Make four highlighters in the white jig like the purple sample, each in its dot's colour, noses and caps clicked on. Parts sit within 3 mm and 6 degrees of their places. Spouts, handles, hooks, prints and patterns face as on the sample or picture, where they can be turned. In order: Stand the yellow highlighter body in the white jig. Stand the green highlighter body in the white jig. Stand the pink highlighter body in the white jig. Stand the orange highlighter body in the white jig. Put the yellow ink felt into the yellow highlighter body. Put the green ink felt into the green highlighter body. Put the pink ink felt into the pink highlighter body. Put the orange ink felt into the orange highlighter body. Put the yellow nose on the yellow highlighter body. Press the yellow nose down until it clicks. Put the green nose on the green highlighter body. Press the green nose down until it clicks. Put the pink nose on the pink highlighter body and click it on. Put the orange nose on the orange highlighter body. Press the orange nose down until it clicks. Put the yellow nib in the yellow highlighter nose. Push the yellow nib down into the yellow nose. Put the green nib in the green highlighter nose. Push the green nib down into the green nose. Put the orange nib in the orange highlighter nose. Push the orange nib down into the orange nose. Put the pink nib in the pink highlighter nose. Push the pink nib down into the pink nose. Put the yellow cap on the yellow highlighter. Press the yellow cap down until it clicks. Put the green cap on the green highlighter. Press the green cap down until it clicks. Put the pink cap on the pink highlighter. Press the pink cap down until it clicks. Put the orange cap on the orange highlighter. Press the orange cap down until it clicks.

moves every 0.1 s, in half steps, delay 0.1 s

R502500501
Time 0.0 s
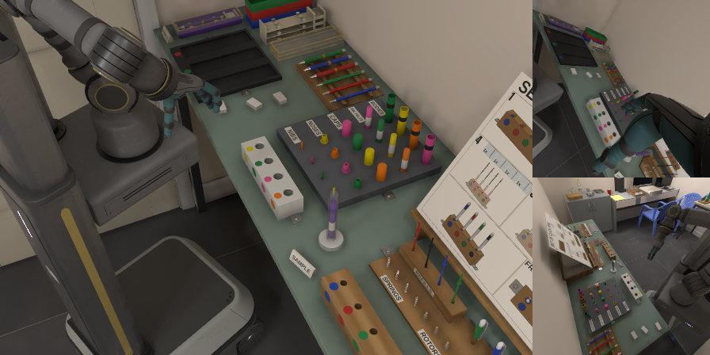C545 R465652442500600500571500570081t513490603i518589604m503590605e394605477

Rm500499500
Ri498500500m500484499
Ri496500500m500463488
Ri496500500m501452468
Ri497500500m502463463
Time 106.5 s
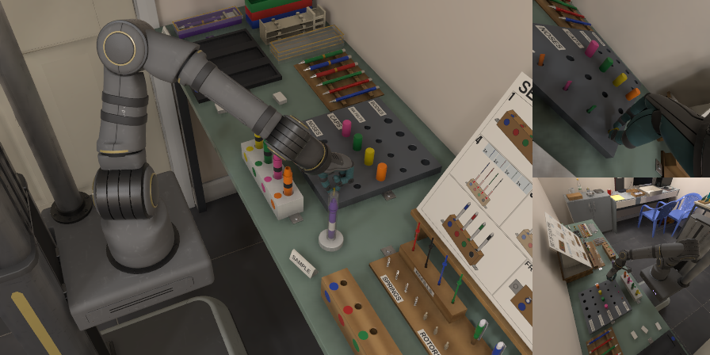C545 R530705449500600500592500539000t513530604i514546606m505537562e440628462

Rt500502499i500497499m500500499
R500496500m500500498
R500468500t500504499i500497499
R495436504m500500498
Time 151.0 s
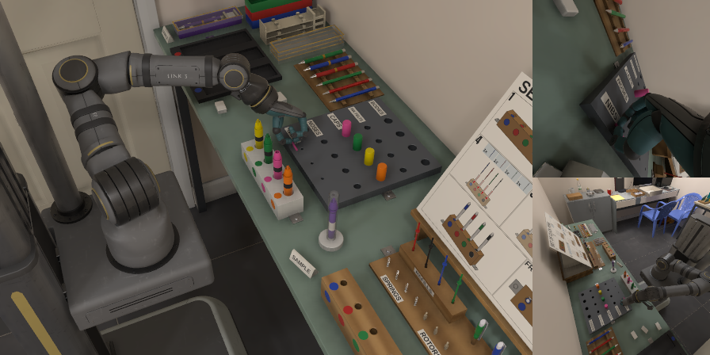C545 R510710487512591460596500529000t515531590i516544591m505536560e403664486

Ri500497499
Rm500500498
R501498498t500502499i500498499
R501492498i500498499
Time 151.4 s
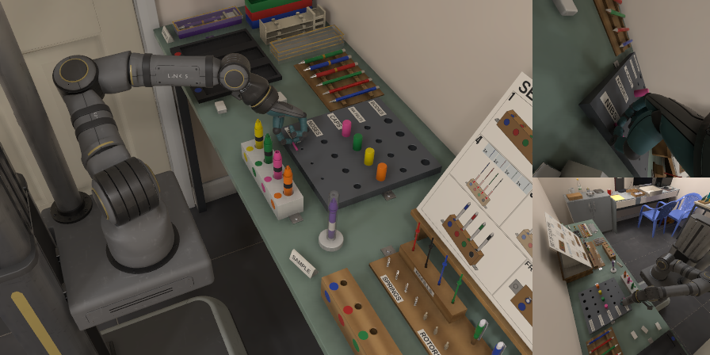C545 R511710487512591460596500529000t515531590i516544591m505537557e403663486

R501486498e503486495
R502480501e502480492
R502478501i500499500m500500501e500478491
R503478499e501484494
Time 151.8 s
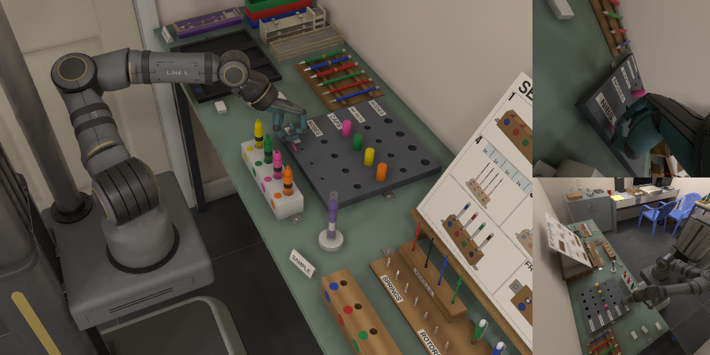C545 R511708487512591460596500529000t515532590i516543591m505536556e403662485

R501478498
Rt500502500
Ri500498499m500501500
Rt500502499m500501499
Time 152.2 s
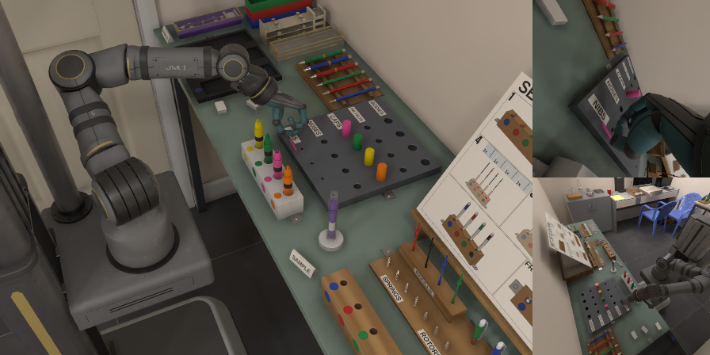C545 R510704487512591460596500529000t515533590i516543591m505536557e403659484

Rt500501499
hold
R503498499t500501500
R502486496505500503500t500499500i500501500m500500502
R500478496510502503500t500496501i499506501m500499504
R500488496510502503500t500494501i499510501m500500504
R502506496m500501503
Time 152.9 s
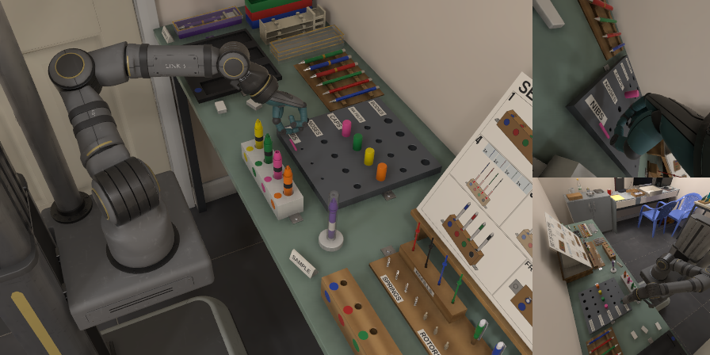C545 R510703487511592462596500529000t514532590i516544591m506537558e403657483

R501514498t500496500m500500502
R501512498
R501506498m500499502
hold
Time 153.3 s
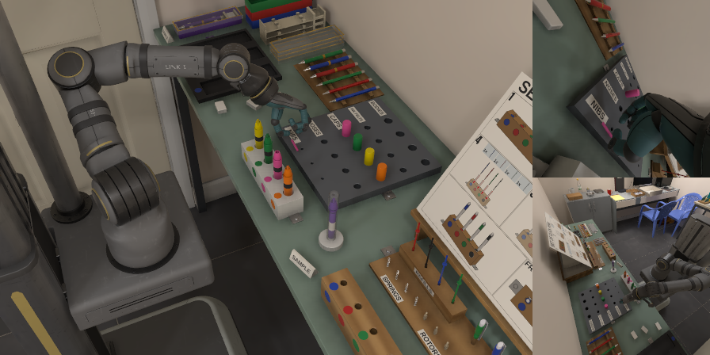C545 R510704487511593464596500528006t514527590i515552592m506537561e403657483

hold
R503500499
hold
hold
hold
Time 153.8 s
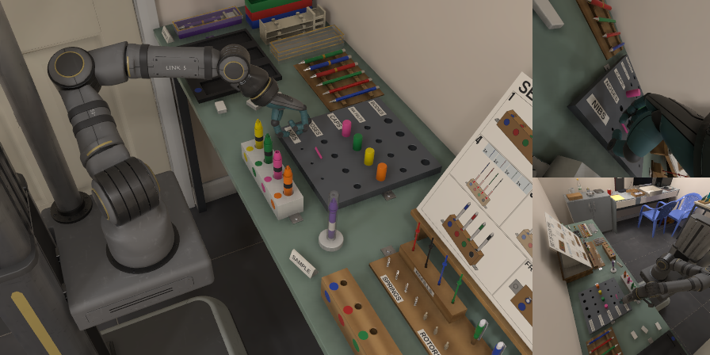C545 R510704487511593464596500528006t514526590i515553592m506536563e404657483

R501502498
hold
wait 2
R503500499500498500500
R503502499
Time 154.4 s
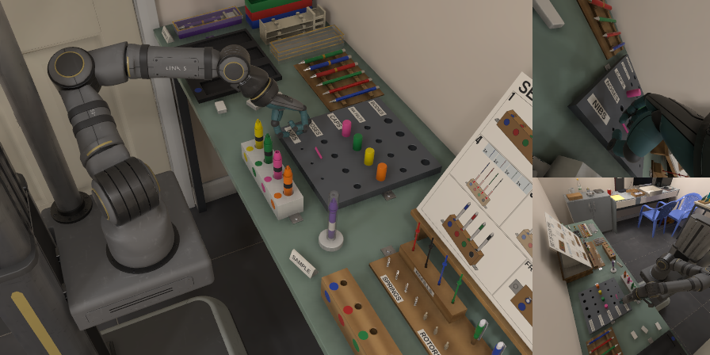C545 R510705487511593464596500528006t514526590i515553592m506536563e403657483

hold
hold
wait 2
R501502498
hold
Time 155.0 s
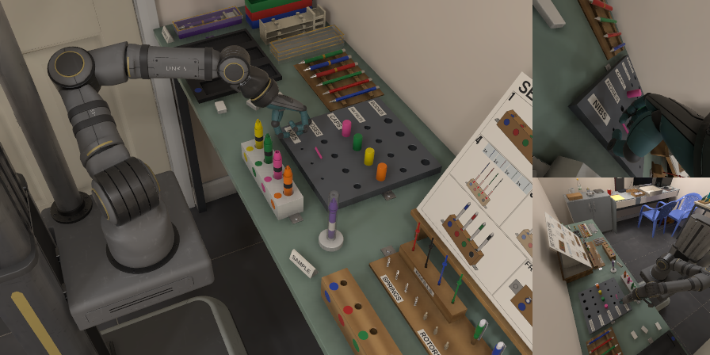C545 R510705487511593464596500529006t514526590i515553592m506536563e404657483

hold
hold
R504482497502500501500
R510468494504500502500
R532474483508498502500
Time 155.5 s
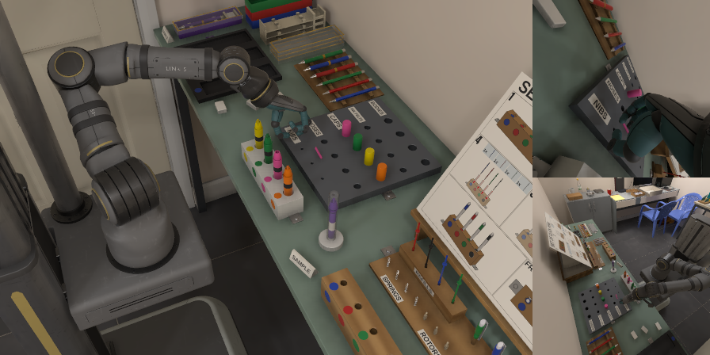C545 R510705487511593464596500529006t514526590i515553592m506536563e404656483

R555492472512496504500
R567518467513496505500e574448496
R564536468513496505500e576452492
R543546477512496504500e558466492
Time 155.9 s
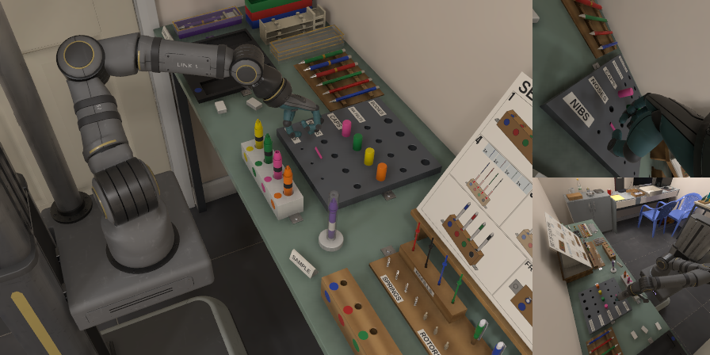C545 R518703483509595470595500531006t514526590i515553592m506536563e412648482

R523544487e537478494
R507530495
hold
hold
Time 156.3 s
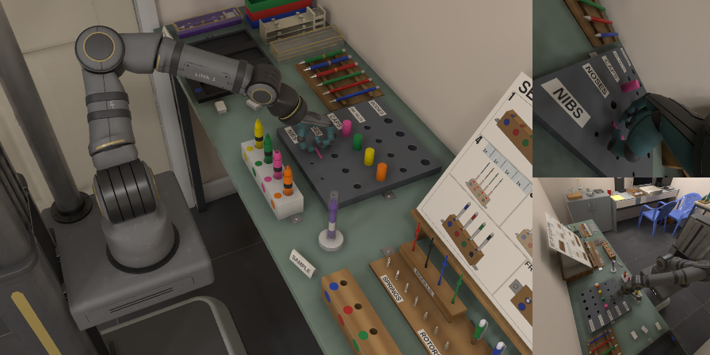C545 R524710480508597475595501533006t514526590i515553592m506536563e421644481

hold
R500504500502500496500
R500504500503500495500
hold
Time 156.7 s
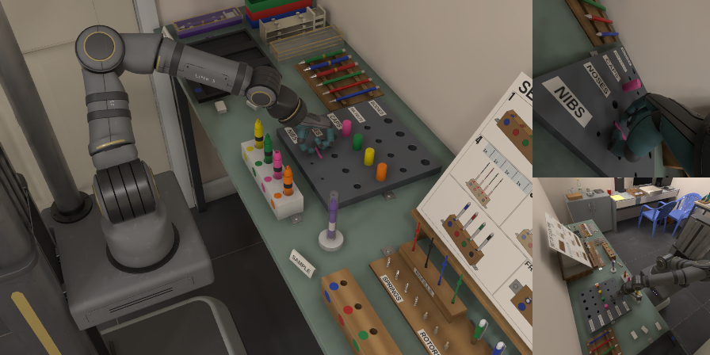C545 R524711480509597476595499533006t514526590i515552591m506536563e420644481

R501504498i499501500
R501504498
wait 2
Rt501502501i500498501
Rt500504501i500496501
hold
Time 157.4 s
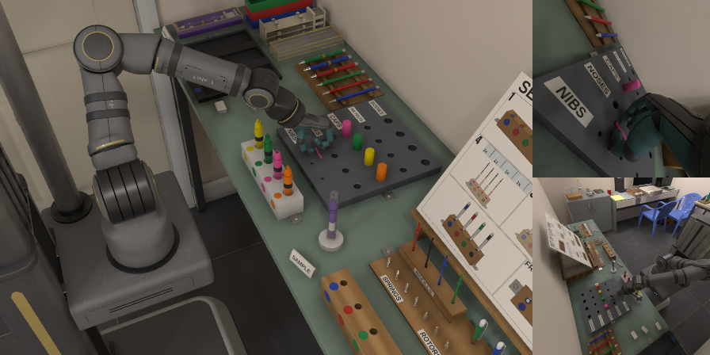C545 R524711480511597477595497533006t514526590i515553591m506536563e420643480

Rt500503500i500496500
Rt500502500i500495500
Rt500502500
R501502498t500502501i500496501
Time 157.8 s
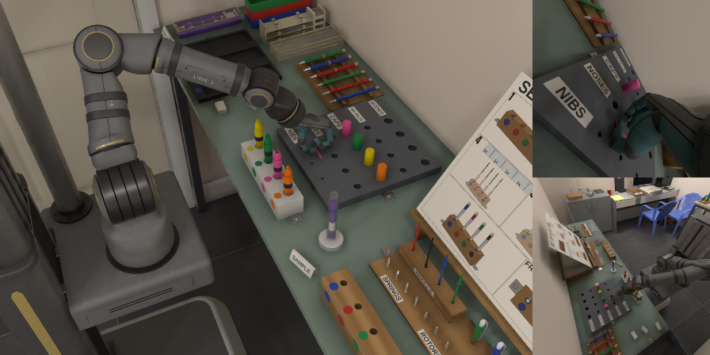C545 R524711480511597477595497533000t514530590i515548591m506536563e420643480

Rt500503501i500496501
Rt501503500i500500501
Rt501501499i500499499m500500499
Rt501503497i501497497m500500497
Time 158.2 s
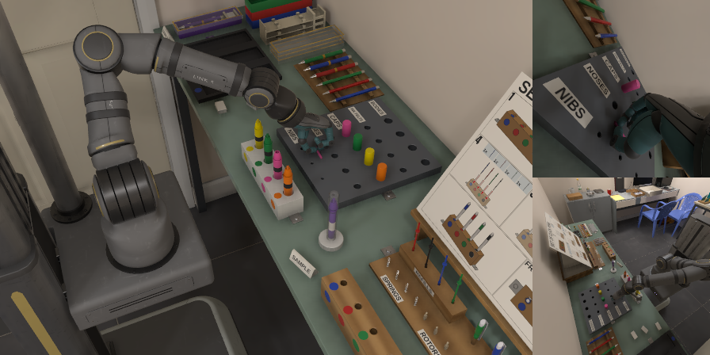C545 R524711480511597477595497533000t514532591i516545592m506536563e420643480

Ri501497498
R501502498i501496498m500500497
Rm500500497
hold
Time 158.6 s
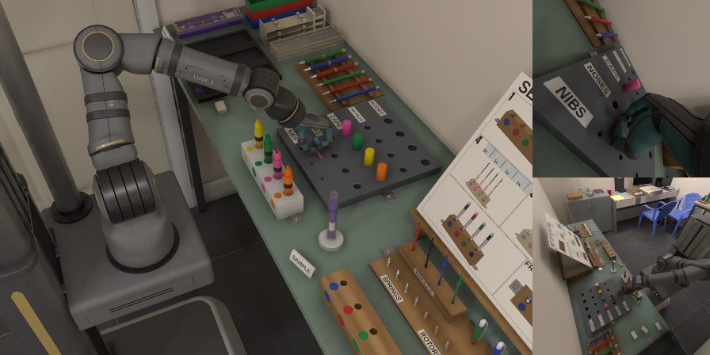C545 R524711480511597477595498533000t514532590i516545591m506536560e420643480

hold
R501498498i500497499m500500497
R501494498
R501490498t500503499
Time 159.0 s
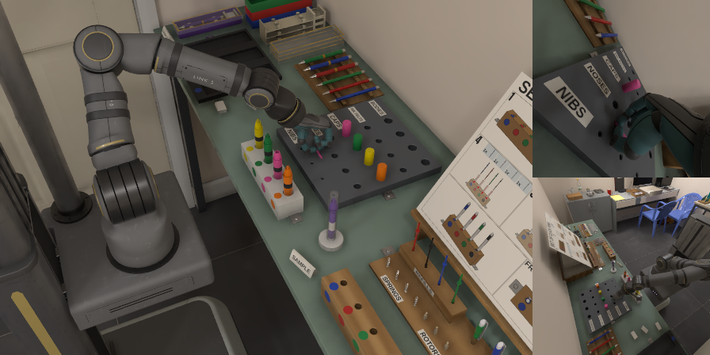C545 R524711480511597477595498533000t515531590i516545591m506536557e420643480

R503486499t500502500i500498500
R501482498i500498499m500500501
R501480498
R501478498
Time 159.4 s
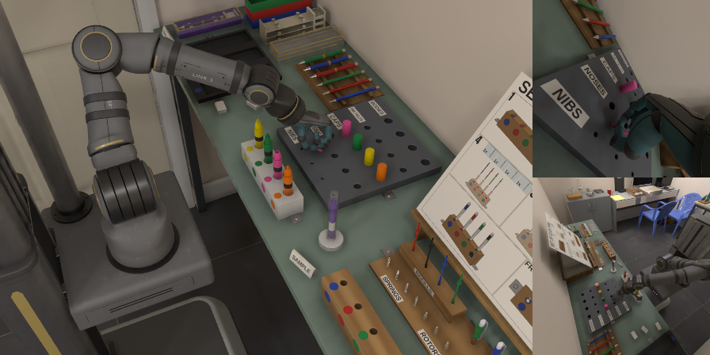C545 R524709480511597476594498533000t514532590i516545592m506536555e419643480

R503478499
R503484499
hold
hold
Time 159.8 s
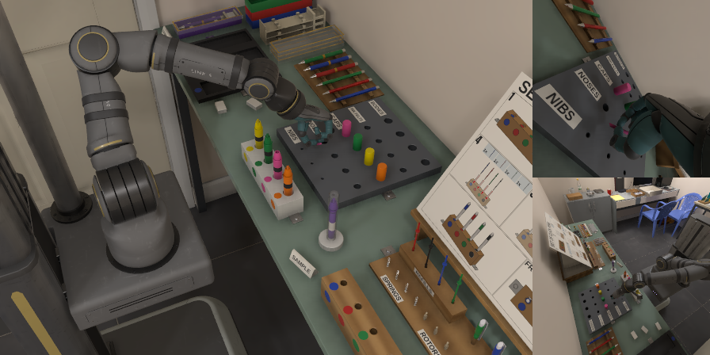C545 R524705480511597476595498533000t514531591i516545591m506536556e418643480

hold
R501506498513498505500
R502514496527498509500
R503518495537500515500
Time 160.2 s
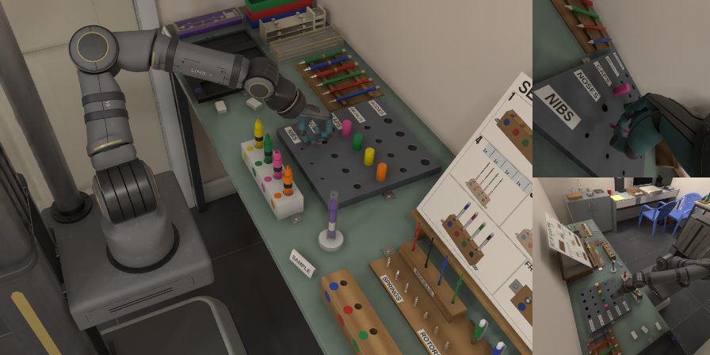C545 R524705480510597478594498533000t514531591i516545591m506536556e419642479

R503518495537500515500e550444443
R502516496529500513500
R501514498520500508500
R501512498511500506500
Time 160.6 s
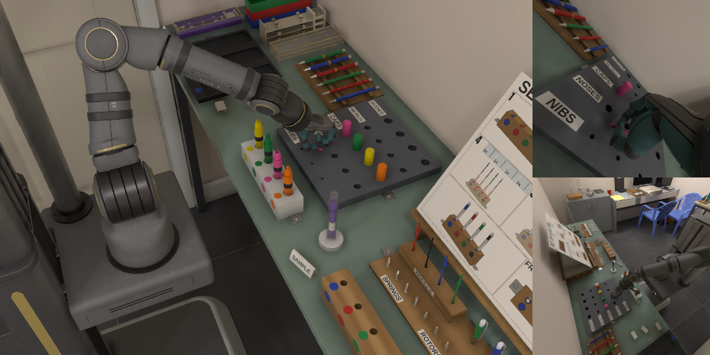C545 R524708480502600500594498533000t514531591i516545591m506536556e427631469

R501510498505500503500
hold
hold
hold
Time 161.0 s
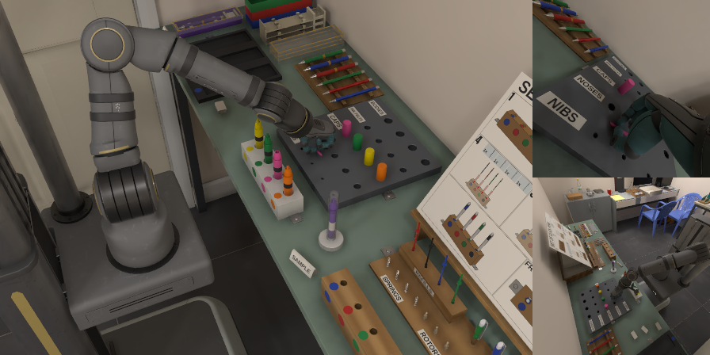C545 R523710480499600505595499533000t514531591i516545591m506536556e430629466

Rm500500501
Rt500501500i500499500
Rt500499500i500501500m500500499
Rt500498500i500502500m500500499
Rt500497500i500503500
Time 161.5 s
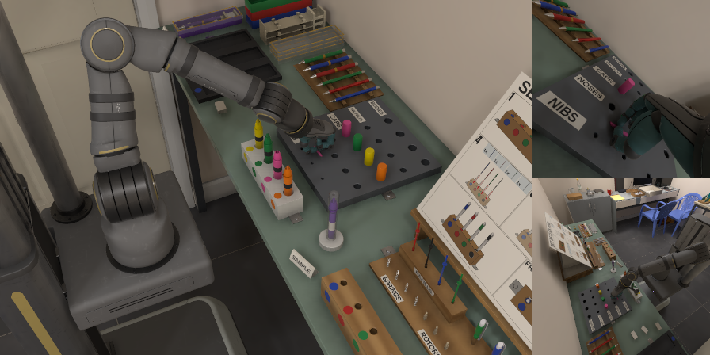C545 R523710480499600505595499533000t514531591i516545591m506536556e430629466

Rt500494500i499507500m500500502
Rt500496500m500500505
hold
Rm500500504
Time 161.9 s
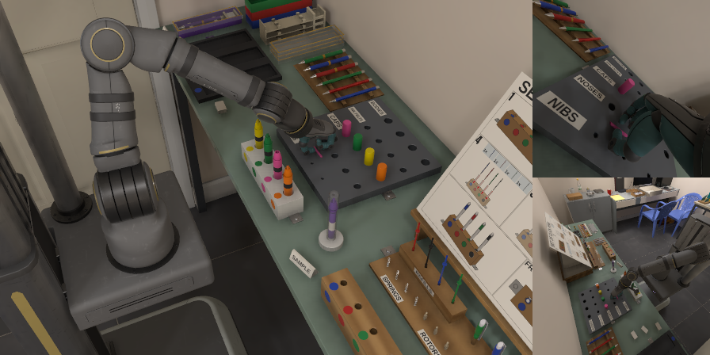C545 R523710480499600505595499533005t514526591i515551591m506536559e430629466

Ri500501500
Rm499500502
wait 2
R500500504501486498500
R496502507499476497500
